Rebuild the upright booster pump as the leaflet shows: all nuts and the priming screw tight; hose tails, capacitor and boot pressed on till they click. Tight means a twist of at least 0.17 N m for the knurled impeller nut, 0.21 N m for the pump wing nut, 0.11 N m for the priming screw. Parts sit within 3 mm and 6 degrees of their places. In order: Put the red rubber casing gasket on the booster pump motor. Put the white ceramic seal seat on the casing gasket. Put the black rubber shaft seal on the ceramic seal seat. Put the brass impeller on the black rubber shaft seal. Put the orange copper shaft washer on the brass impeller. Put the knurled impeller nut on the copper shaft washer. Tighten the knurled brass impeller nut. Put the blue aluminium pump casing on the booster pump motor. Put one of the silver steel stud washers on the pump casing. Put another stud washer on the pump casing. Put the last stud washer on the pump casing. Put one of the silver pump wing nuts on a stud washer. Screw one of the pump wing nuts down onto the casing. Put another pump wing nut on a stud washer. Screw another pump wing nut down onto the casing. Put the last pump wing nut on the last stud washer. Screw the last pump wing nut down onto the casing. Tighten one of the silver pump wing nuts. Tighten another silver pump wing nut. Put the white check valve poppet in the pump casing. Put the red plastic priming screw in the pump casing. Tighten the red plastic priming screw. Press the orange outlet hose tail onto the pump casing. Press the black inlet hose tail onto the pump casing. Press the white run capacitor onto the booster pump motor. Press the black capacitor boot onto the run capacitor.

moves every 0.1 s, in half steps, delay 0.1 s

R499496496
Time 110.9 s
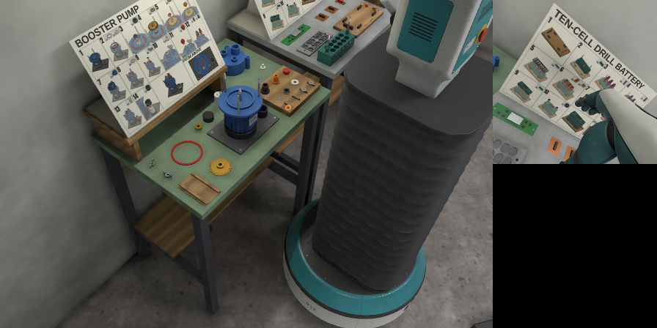C551 R566709626500600500425500567096t515488623i521606624m504606625r487607622l472604602e625715570

B499501503
B497504511
R499496496 B494507523
B490511534
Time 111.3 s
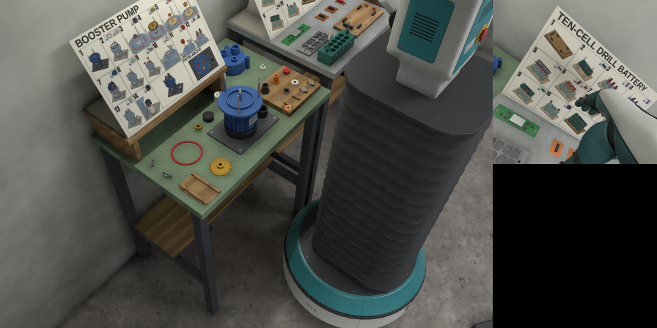C551 R563709624500600499424500565096t515488623i521606624m504606625r487607622l472604602e624715569

B487514545
B484517555
B482519564
B479522570
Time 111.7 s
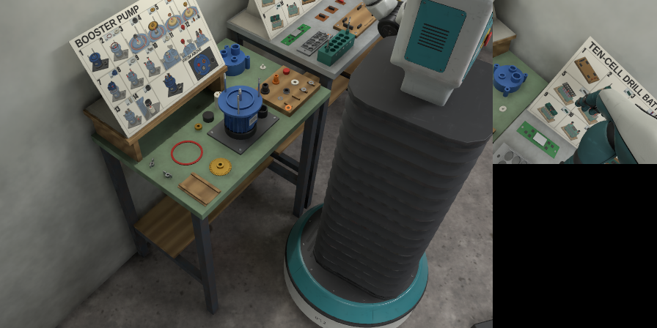C551 R546709608500600500416500554096t515488623i521606624m504606625r487607622l472604602e614715563

B477523576
B476524581
B476525583
B476525583
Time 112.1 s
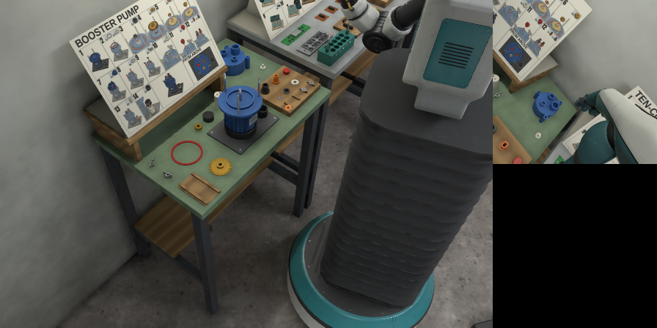C551 R523709579500600500406500534096t515488623i521606624m504606625r487607622l472604602e600715550

B476525582
B476524580
B478523574
B480520567
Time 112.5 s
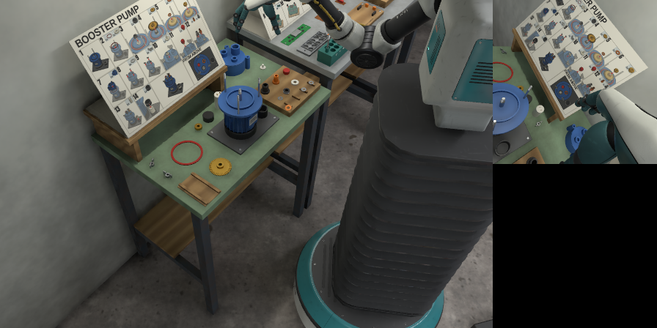C551 R506709542500600500401500512096t515488623i521606624m504606625r487607622l472604602e587715533

B483518560
B486516551
B489513541
B492509529
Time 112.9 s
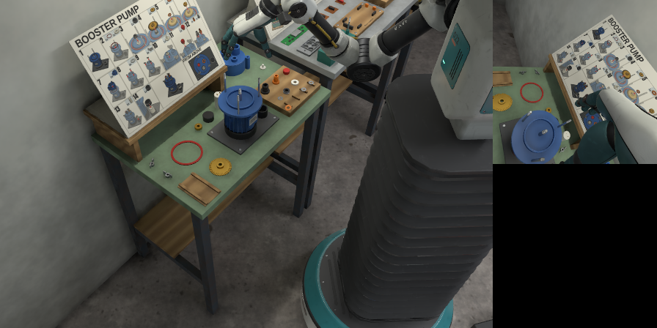C551 R499709515500600500400500495096t515488623i521606624m504606625r487607622l472604602e581715518

B495505517
R500498500
hold
hold
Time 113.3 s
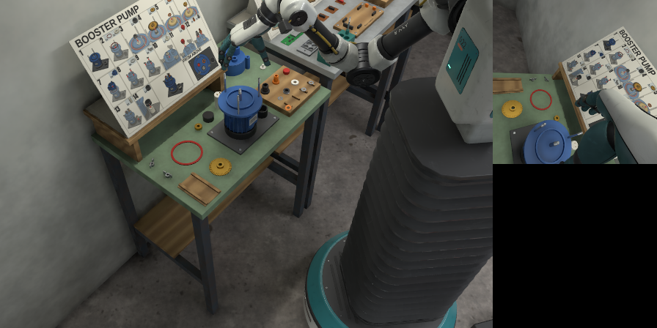C551 R498709508500600500400500491096t515488623i521606624m504606625r487607622l472604602e579715513

hold
hold
hold
hold
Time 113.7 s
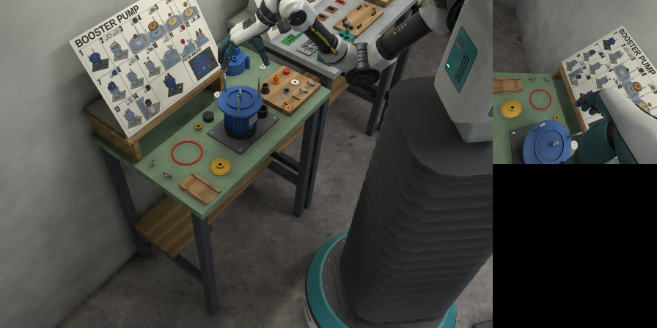C551 R498709508500600500400500491096t515488623i521606624m504606625r487607622l472604602e579715513

hold
hold
E489498
E466495
E432490
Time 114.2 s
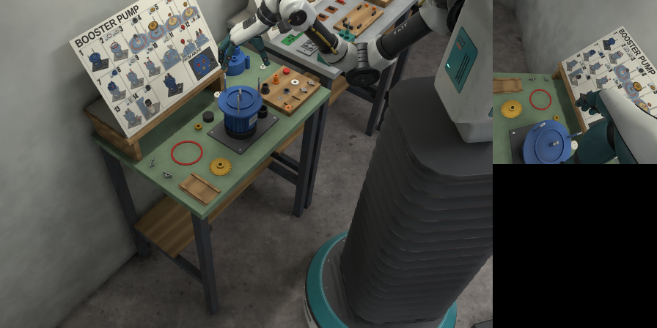C551 R498709508500600500400500491096t515488623i521606624m504606625r487607622l472604602e579715513

E398485
E371481
E355478
E354478
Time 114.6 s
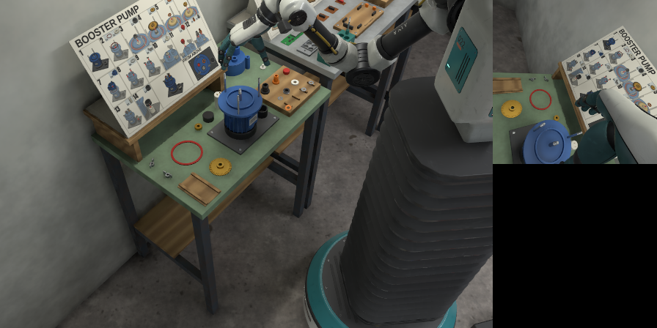C551 R498709508500600500400500491096t515488623i521606624m504606625r487607622l472604602e579715513

E366480
E391484
E426489
hold
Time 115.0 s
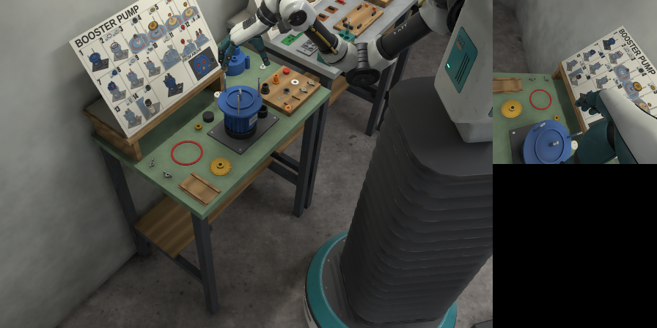C551 R498709508500600500400500491096t515488623i521606624m504606625r487607622l472604602e579715513

hold
hold
hold
hold
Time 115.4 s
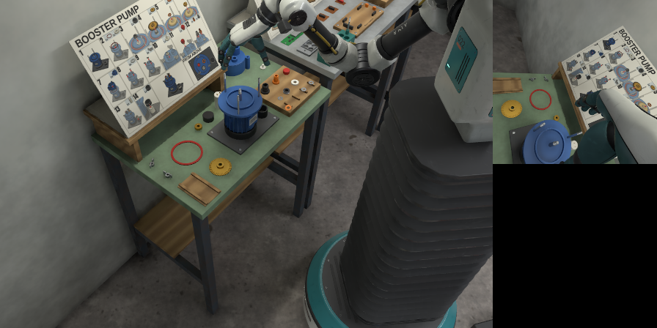C551 R498709508500600500400500491096t515488623i521606624m504606625r487607622l472604602e579715513

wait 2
Rm500498500
Ri498500500m500481499r500489501l500498501
Ri496500500m500456485r500458494l502476507
Ri495500500m502445462r502437467l506446496
Rm502460457r503450448l507440468
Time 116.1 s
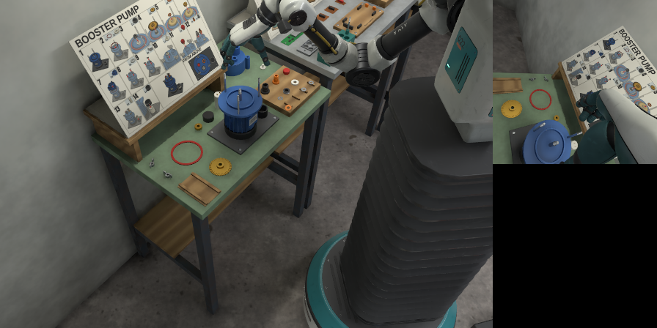C551 R498709508500600500400500491085t515488623i518605624m504571617r487576620l473588608e579715513

Ri498500500m502483470l505463455
Rl501490465
Rm500499494l500500486
Rt500501500i500499500m500500495r500501495l500501494
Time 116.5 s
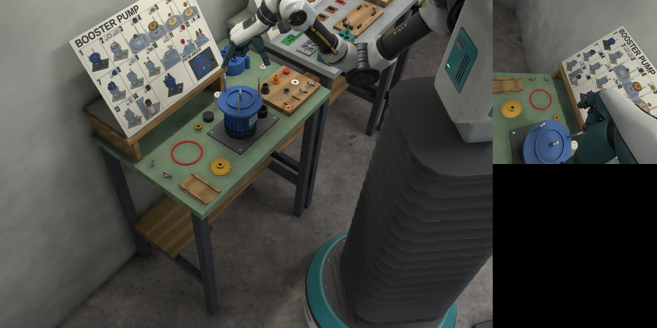C551 R498709508500600500400500491071t515488623i515605624m506543579r490539571l478539564e579715513

R494506492500504500500t500512501i500489501
R482522482498508501500t500515501i500487501
R464542469498516501500t500513499i500485495
R448562462497522499500t500511493i500486487
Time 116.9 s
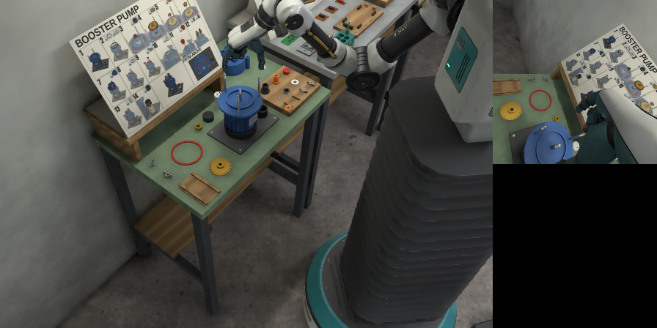C551 R497711507500600499400500493056t515498624i515595625m506543574r490540566l479539560e579715510

R436576455496530500500t501513484i501487483
R429586451496534500500t501510485i501490489
R428586449496534502500t501510489i501490495
R428588449498530501500t501511496i501491499
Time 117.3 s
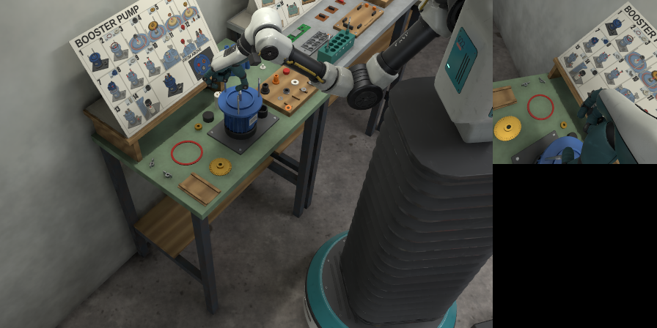C551 R485725500501600496401501511030t517515611i516577609m506543574r490540566l479539560e577717493

R432592452501526502500t501511499i501495500
R437596454503522501500t501509500i501495500
R447606460504516500500t499501500i500498499
R461614469505510502500t499502497i501491496m500500498r500500498l500500498
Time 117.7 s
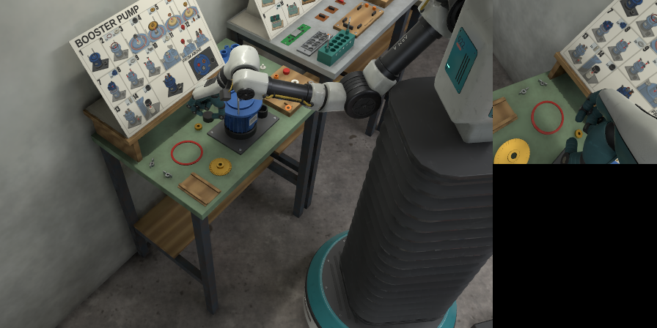C551 R472742491500600495404502528014t518527607i518568608m506543574r490540566l479539560e572713481

R474612480505506502500t500500499i500498500m500501500r499500500l501500500
R481606485505504502500t501502500i500501501m500500501r500500501
R487584489t501507499i501494499m500500499r500500499l500500499
R493564490504500503500t500500501i500499500m500500501r500501500l500500501
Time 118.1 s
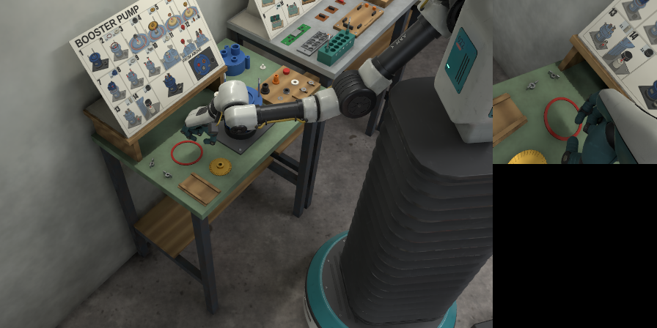C551 R465766486501600499406501533010t517529606i518565607m506543574r490540566l479539559e568710478

R497538495t501505498i501494498m500500499r500500498l500500499
Rt500497501i499504502m500500501r500500501l500500501
hold
hold
